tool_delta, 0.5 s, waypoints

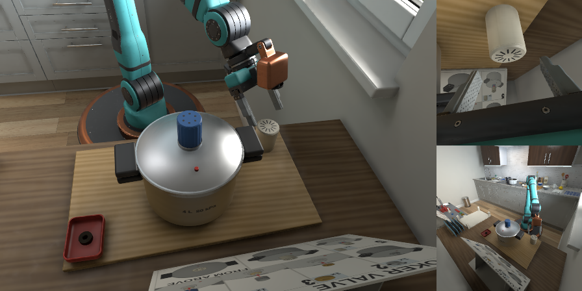R 144 497 547, 47 72 -51, 74 0 67, 85. Camera 614, 4 75 66, 100 -6 0

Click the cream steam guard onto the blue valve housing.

R533501566499499499500
